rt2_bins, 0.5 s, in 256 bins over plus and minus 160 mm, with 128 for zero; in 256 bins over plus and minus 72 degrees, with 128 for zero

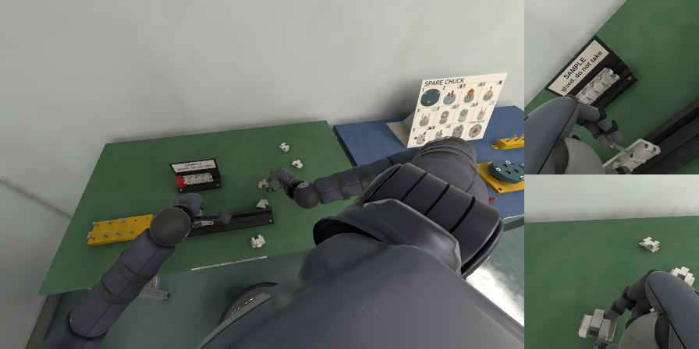R 402 -314 45, 47 36 -81, 62 -79 1, 11, tips 15 28 124, 15 65 125, 7 44 66, -10 42 59, -22 41 54. L 422 -48 94, 5 7 -100, -87 50 -1, 26, tips 16 -26 125, 24 -67 126, 6 -68 125, -10 -41 61, -22 -41 55. Base. Head -39 54. Camera 108 -47 650, 46 -37 -81, -63 -78 0

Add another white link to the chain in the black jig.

0 128 128 128 128 128 128 255 128 128 128 128 128 128 128 128 128 128 128 128 128 128 128 117 129 123 124 129 129 182 128 127 127 128 133 128 128 131 128 128 128 130 128 128 130 128 128 128 128 128
